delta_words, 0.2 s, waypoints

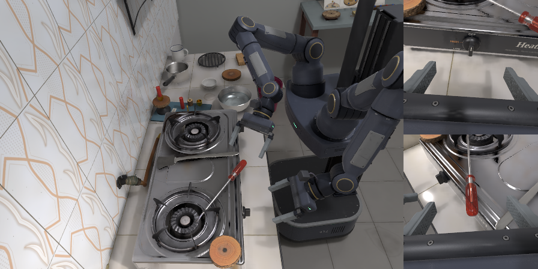R 78 755 704, -49 57 -66, -80 0 59, 110. L 147 816 510, -82 57 5, 6 0 100, 106. Base. Camera 932, -8 69 72, 99 11 0

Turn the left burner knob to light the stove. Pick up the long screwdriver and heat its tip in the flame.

R left 19 down 23 near 25 tipaway 0 close 40 L left 30 down 22 away 2 tipaway 0 close 40 B500500500
